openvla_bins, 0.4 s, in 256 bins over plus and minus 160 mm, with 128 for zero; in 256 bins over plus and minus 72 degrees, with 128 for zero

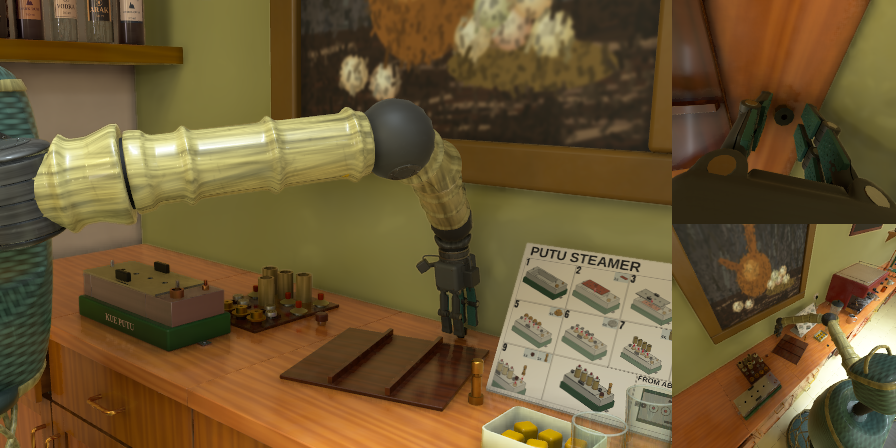R 265 208 1587, 13 94 33, 66 -33 67, 41. Base. Camera 536, 1 -98 -19

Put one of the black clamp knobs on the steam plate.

129 137 131 128 128 128 94 128 128 128
